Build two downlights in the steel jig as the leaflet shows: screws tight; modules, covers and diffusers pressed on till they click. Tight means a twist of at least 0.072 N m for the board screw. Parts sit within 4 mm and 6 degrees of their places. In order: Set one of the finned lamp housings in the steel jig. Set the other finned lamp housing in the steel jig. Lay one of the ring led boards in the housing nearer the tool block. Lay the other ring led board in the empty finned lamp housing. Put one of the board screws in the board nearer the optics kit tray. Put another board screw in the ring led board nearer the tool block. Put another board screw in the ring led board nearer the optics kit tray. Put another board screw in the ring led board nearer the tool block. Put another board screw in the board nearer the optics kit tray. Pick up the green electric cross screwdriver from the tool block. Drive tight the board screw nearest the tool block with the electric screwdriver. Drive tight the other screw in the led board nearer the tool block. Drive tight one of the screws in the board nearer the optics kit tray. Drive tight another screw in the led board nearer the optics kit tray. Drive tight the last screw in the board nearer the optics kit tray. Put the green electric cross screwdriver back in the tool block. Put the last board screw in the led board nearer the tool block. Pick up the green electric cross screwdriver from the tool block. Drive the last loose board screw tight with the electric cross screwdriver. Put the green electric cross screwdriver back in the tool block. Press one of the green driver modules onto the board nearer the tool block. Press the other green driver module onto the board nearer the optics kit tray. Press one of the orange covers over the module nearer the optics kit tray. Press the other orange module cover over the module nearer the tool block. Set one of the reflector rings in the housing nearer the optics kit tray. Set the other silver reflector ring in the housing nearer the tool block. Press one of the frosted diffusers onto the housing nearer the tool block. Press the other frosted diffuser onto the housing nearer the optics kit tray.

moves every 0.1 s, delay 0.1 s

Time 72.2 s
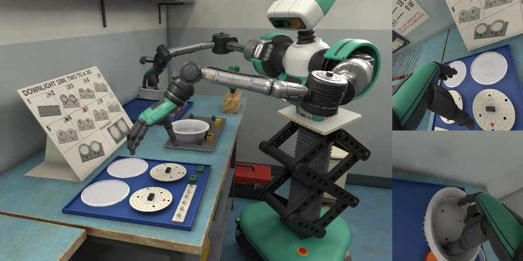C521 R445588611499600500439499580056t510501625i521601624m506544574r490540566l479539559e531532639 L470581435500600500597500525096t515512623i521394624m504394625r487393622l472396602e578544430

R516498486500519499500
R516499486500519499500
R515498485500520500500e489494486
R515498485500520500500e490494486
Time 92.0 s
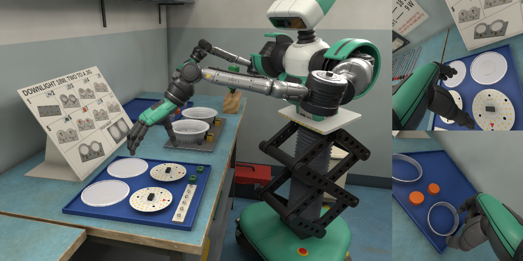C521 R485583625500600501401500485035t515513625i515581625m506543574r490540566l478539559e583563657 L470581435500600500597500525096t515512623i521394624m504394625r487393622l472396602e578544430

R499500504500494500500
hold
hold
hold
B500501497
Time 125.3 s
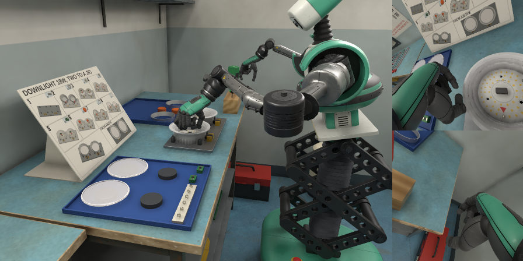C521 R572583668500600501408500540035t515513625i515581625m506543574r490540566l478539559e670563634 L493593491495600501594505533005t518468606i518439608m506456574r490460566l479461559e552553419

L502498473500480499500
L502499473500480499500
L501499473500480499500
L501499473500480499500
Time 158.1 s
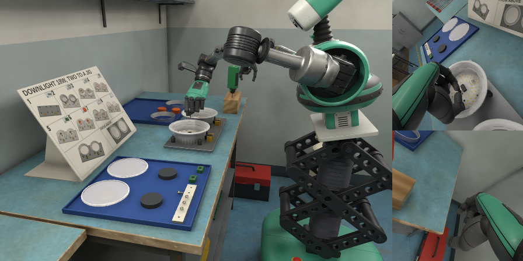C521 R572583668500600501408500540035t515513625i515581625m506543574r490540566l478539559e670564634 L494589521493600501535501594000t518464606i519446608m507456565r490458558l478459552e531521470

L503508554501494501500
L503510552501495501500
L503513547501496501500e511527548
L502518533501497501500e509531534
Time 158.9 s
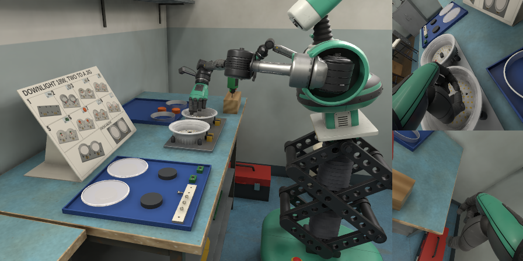C521 R572583668500600501408500540035t515513625i515581625m506543574r490540566l478539559e670564634 L496599557492600502522500597000t518464606i519446608m507456565r490458558l478459552e536538504

Lt502496499
L500500500
L498503500
L496506499
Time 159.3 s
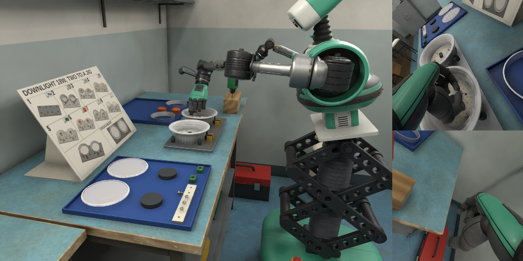C521 R572583668500600501408500540035t515513625i515581625m506543574r490540566l478539559e670564634 L496600557492600502523500597000t519464606i519446608m507456565r490458558l478459552e536538503

L497507499e500509501
L499505500e500510500
L500503500e500509500
L500502500e500507500
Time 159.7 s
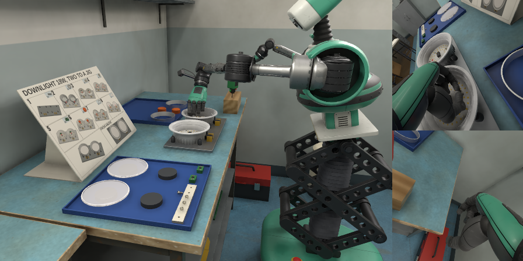C521 R572583668500600501408500540035t515513625i515581625m506543574r490540566l478539559e670564634 L495602557492600502523500597000t519464607i519446608m507456565r490458558l478459552e536541504

L500502499e499506500
L500502499e499505500
L500502500e500504500
L500502500
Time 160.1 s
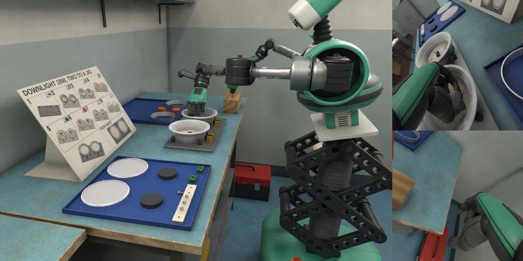C521 R572583668500600501408500540035t515513625i515581625m506543574r490540566l478539559e670564634 L495603557492600502523500597000t519464607i519446608m507456565r490458558l478459552e536544503

L500502500
hold
hold
L500501500t499497499
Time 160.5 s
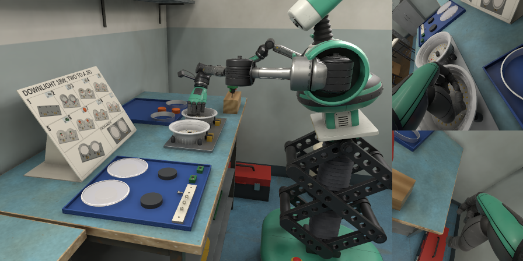C521 R572583668500600501408500540035t515513625i515581625m506543574r490540566l478539559e670564634 L495603557491600502523500597000t519464606i519446608m507456565r490458558l478459552e536544503

L500500500
L500499500
L500498500
Lt500496498
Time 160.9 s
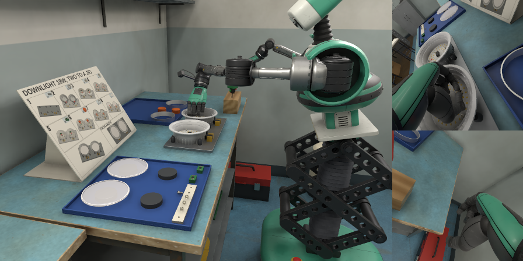C521 R572583668500600501408500540035t515513625i515581625m506543574r490540566l478539559e670564634 L495603557492600502523500597000t518464607i519446608m507456565r490458558l478459552e536544503

L499498500
L499500500
L500501500
L500502500
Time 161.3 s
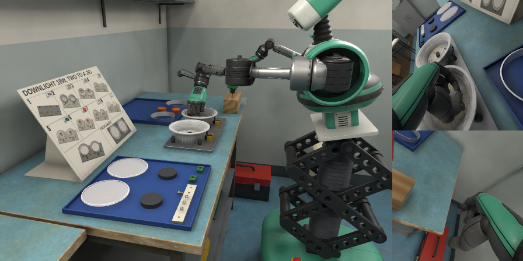C521 R572583668500600501408500540035t515513625i515581625m506543574r490540566l478539559e670564634 L494603557492600502523500597000t518464607i519446608m507456565r490458558l478459552e536544503

L500502499
hold
L500502500
L500502500
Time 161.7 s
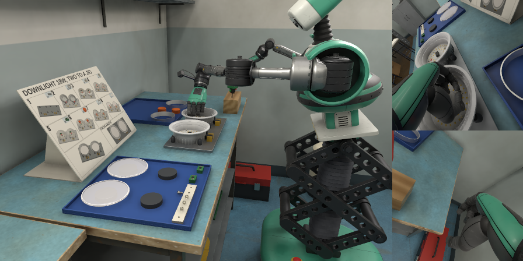C521 R572583668500600501408500540035t515513625i515581625m506543574r490540566l478539559e670564634 L494603557492600502523500597000t518464607i519446608m507456565r490458558l478459552e536544503

hold
hold
L500502500
hold
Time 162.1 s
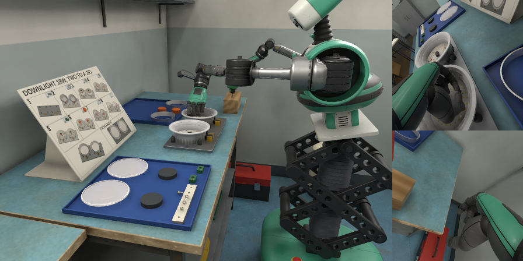C521 R572583668500600501408500540035t515513625i515581625m506543574r490540566l478539559e670564634 L494603557491600502523500597000t518464607i519446608m507456565r490458558l478459552e536544503

L500501500
L500500500
L500499500
L500498500t501495497
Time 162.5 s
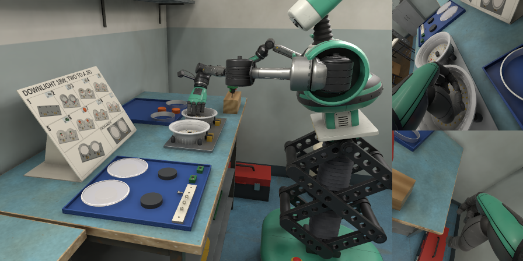C521 R572583668500600501408500540035t515513625i515581625m506543574r490540566l478539559e670564634 L494603557491600502523500597000t518464607i519446608m507456565r490458558l478459552e536544503

L501498499
L502498499
L502500499
L501501500
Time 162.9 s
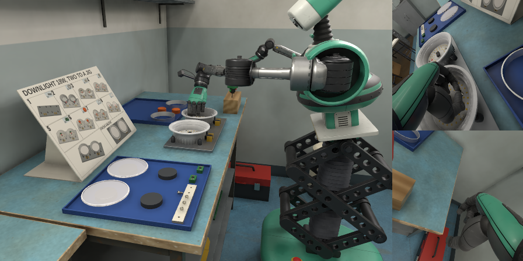C521 R572583668500600501408500540035t515513625i515581625m506543574r490540566l478539559e670564634 L495603556492600502523500597000t518464606i519446608m507456565r490458558l478459552e536544503

L501502500
L500502500
L500501500
hold
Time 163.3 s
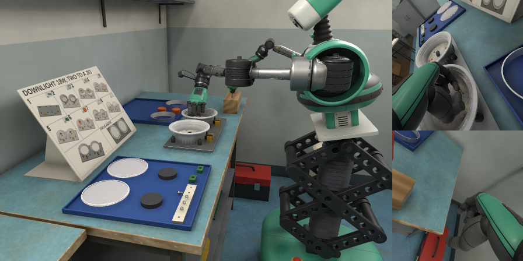C521 R572583668500600501408500540035t515513625i515581625m506543574r490540566l478539559e670564634 L495603556492600502523500597000t518463606i519445609m507456565r490458558l478459552e536545503

hold
hold
L500500500t501497499i500505497
L500499500
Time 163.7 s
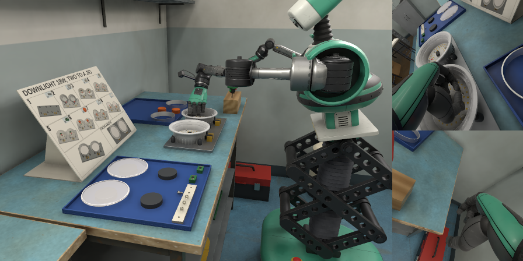C521 R572583668500600501408500540035t515513625i515581625m506543574r490540566l478539559e670564634 L495603556492600502523500597000t518463606i519445609m507456565r490458558l478459552e536545503

L500498500
L499498501
hold
L500500501
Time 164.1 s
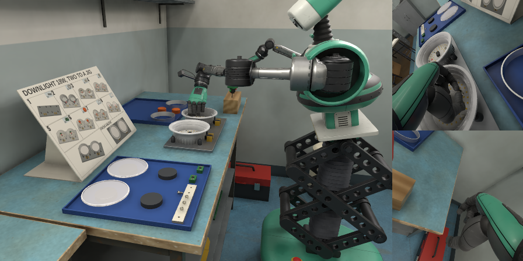C521 R572583668500600501408500540035t515513625i515581625m506543574r490540566l478539559e670564634 L495603557492600502523500597000t519464606i519446608m507456564r490458558l478459552e536544503

L500501501
L500502500
L500502500
hold
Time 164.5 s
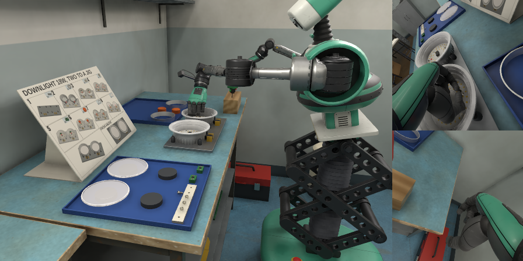C521 R572583668500600501408500540035t515513625i515581625m506543574r490540566l478539559e670564634 L495603557492600502523500597000t519464606i519446608m507456564r490458558l478459552e536545504

hold
hold
L500500499
L500499499
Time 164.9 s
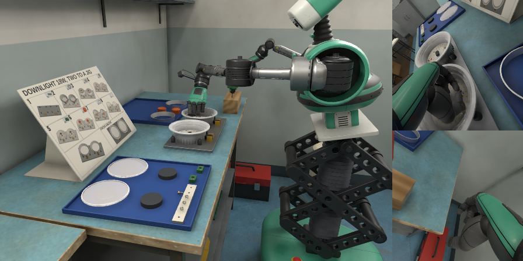C521 R572583668500600501408500540035t515513625i515581625m506543574r490540566l478539559e670564634 L495603557491600502523500597000t519464606i519446608m507456564r490458558l478459552e536545504

L500498499
L500498498
L500499497t500495498i501504498
hold
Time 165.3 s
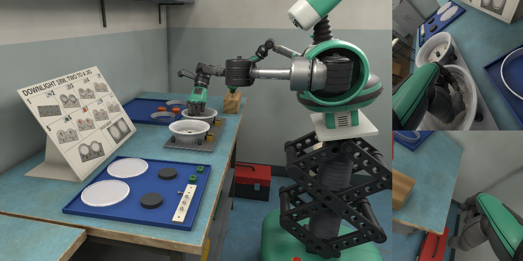C521 R572583668500600501408500540035t515513625i515581625m506543574r490540566l478539559e670564634 L495603556492600502523500597000t519464606i519446608m507456564r490458558l478459552e536544503

L500501499
L500502500
L500502500
hold
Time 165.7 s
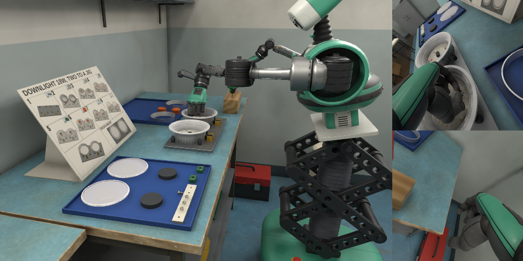C521 R572583668500600501408500540035t515513625i515581625m506543574r490540566l478539559e670564634 L495603556492600502523500597000t518464607i519446608m507456564r490458558l478459552e536545503

hold
hold
L500500500
L500499500
L500498500
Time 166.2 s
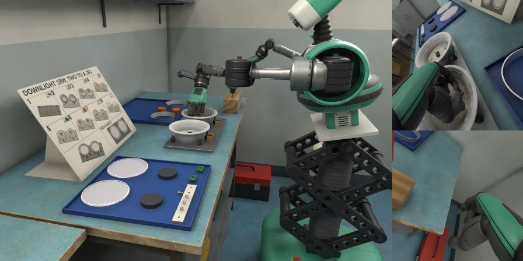C521 R572583668500600501408500540035t515513625i515581625m506543574r490540566l478539559e670564634 L495603556492600502523500597000t518464607i519446608m507456564r490458558l478459552e536545503

L499498501
L498499501
hold
L500501500
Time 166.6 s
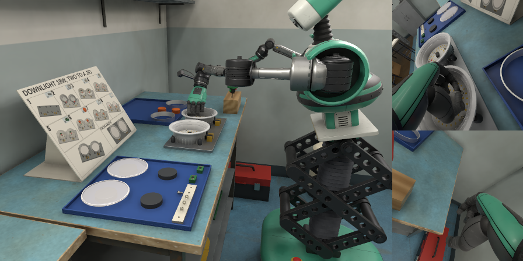C521 R572583668500600501408500540035t515513625i515581625m506543574r490540566l478539559e670564634 L494603556492600502523500597000t518464607i519446608m507456564r490458558l478459552e536544503

L500502500
L500502500
hold
hold
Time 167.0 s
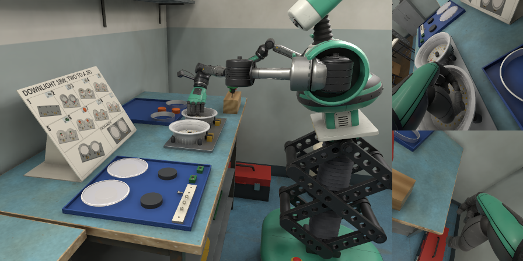C521 R572583668500600501408500540035t515513625i515581625m506543574r490540566l478539559e670564634 L494603557492600502523500597000t518464607i519446608m507456564r490458558l478459552e536545503

hold
L500500499
L500499499
L500498500
L502498499
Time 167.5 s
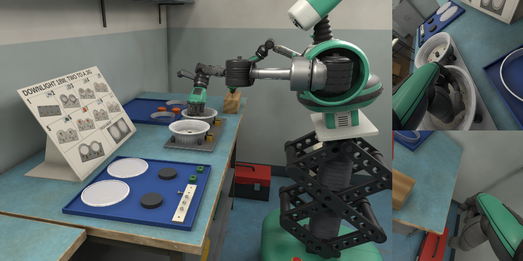C521 R572583668500600501408500540035t515513625i515581625m506543574r490540566l478539559e670564634 L494603556492600502523500597000t518464607i519446608m507456564r490458558l478459552e536545503

L504499499
L503500499
L501501500
L500502500
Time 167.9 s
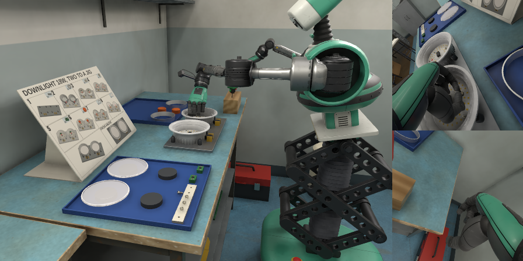C521 R572583668500600501408500540035t515513625i515581625m506543574r490540566l478539559e670564634 L495603556492600502523500597000t518464607i519446608m507456564r490458558l478459552e535545502

hold
hold
hold
hold
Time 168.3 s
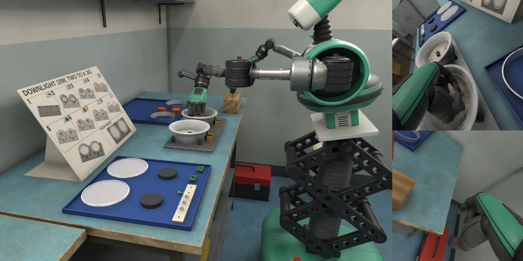C521 R572583668500600501408500540035t515513625i515581625m506543574r490540566l478539559e670564634 L495603556492600502523500597000t518464607i519446608m507456564r490458558l478459552e536545502

L500499500
L500498500
L500498501
L501499502
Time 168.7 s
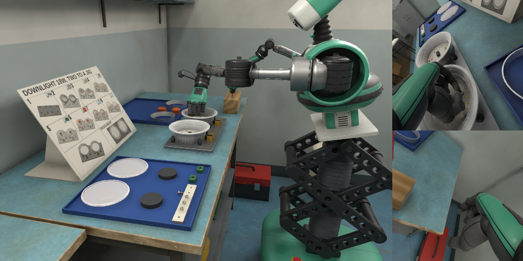C521 R572583668500600501408500540035t515513625i515581625m506543574r490540566l478539559e670564634 L495603556492600502523500597000t518464607i519446608m507456564r490458558l478459552e535545502

L501500502
L501501501
L500502500
L500502499
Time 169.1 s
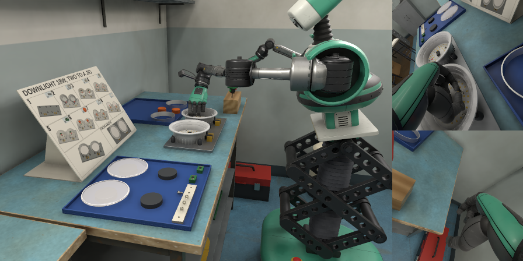C521 R572583668500600501408500540035t515513625i515581625m506543574r490540566l478539559e670564634 L495603557492600502523500597000t518464607i519446608m507456564r490458558l478459552e536545503

hold
hold
hold
hold
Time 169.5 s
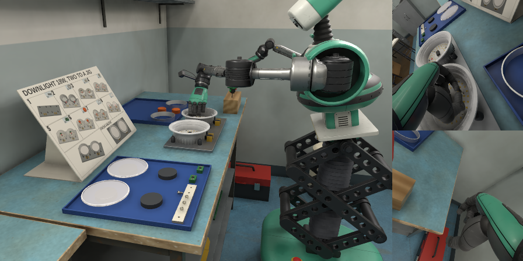C521 R572583668500600501408500540035t515513625i515581625m506543574r490540566l478539559e670564634 L495603557492600502523500597000t518464606i519446608m507456564r490458558l478459552e536545503

L500500500
L500499500
L499498500
L498498500
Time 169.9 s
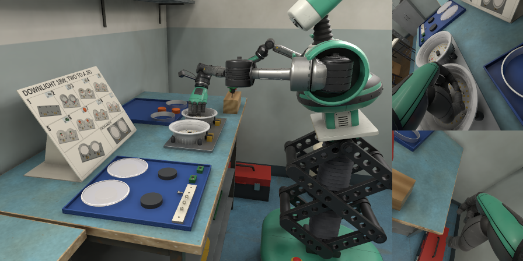C521 R572583668500600501408500540035t515513625i515581625m506543574r490540566l478539559e670564634 L495603557492600502523500597000t518464607i519446608m507456564r490458558l478459552e536545503

L497498501
L497500501
L499501500
L500502500
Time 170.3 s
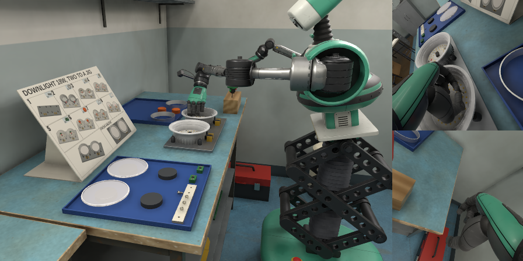C521 R572583668500600501408500540035t515513625i515581625m506543574r490540566l478539559e670564634 L494603557492600502523500597000t518464607i519446608m507456564r490458558l478459552e536545504

hold
L500501500
hold
hold
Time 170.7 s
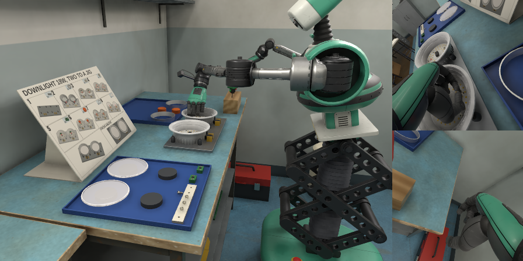C521 R572583668500600501408500540035t515513625i515581625m506543574r490540566l478539559e670564634 L494603557492600502523500597000t518464607i519446608m507456564r490458558l478459552e536545504

hold
L500500500
L500499500
L500498499
L500498497
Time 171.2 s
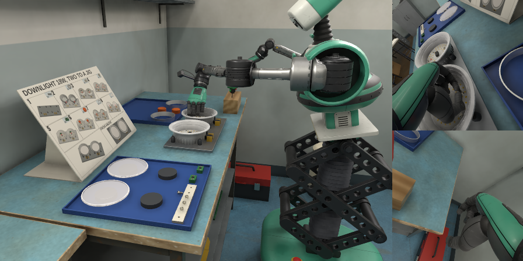C521 R572583668500600501408500540035t515513625i515581625m506543574r490540566l478539559e670564634 L494603557492600502523500597000t518464607i519446608m507456564r490458558l478459552e536545504

L500498495
L500500496
L500501499
L501502500
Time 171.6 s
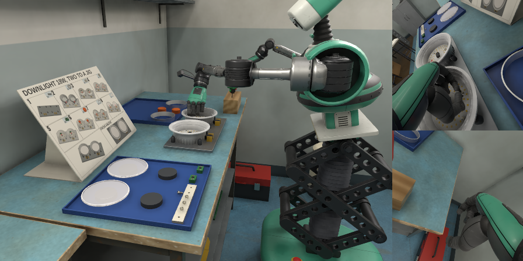C521 R572583668500600501408500540035t515513625i515581625m506543574r490540566l478539559e670564634 L494603556492600502523500597000t518464607i519446608m507456564r490458558l478459552e535545502

L501502500
L500501500
hold
hold
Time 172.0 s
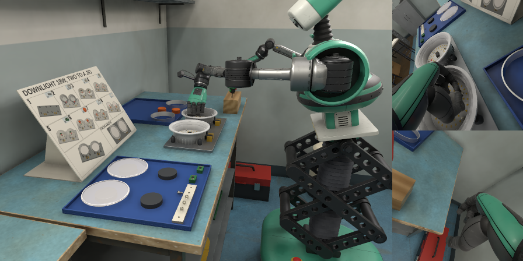C521 R572583668500600501408500540035t515513625i515581625m506543574r490540566l478539559e670564634 L494603556492600502523500597000t518464607i519446608m507456564r490458558l478459552e535545502

L500500500i500503499
hold
L500499500
L500498500
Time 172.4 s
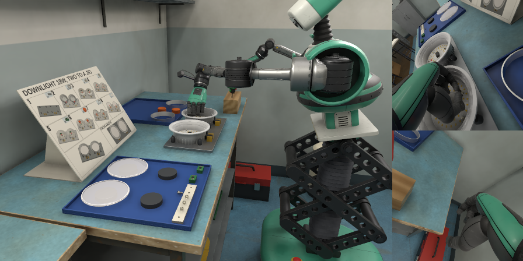C521 R572583668500600501408500540035t515513625i515581625m506543574r490540566l478539559e670564634 L494603556492600502523500597000t518464607i519446608m507456564r490458558l478459552e536545502

L502498501e500495501
L505499501
Lt500495497i501505497
L502501500
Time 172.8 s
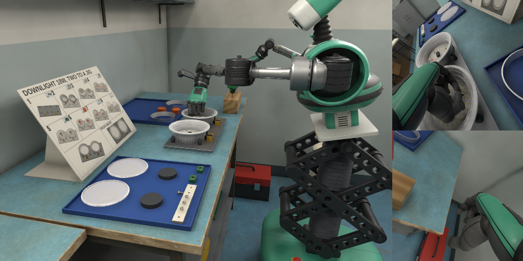C521 R572583668500600501408500540035t515513625i515581625m506543574r490540566l478539559e670564634 L495603556491600502523500597000t518463606i519446609m507456564r490458558l478459552e535544503

L500502500
hold
L500501500
hold
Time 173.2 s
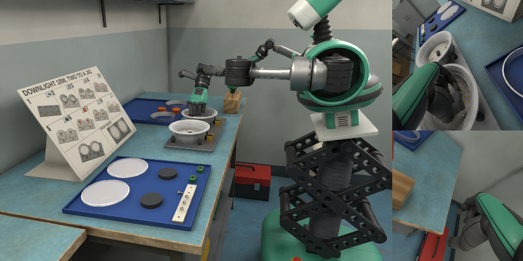C521 R572583668500600501408500540035t515513625i515581625m506543574r490540566l478539559e670564634 L496603556492600502523500597000t518463606i519445609m507456564r490458558l478459552e535544503

Lt500496498
hold
L500500500
L500498500
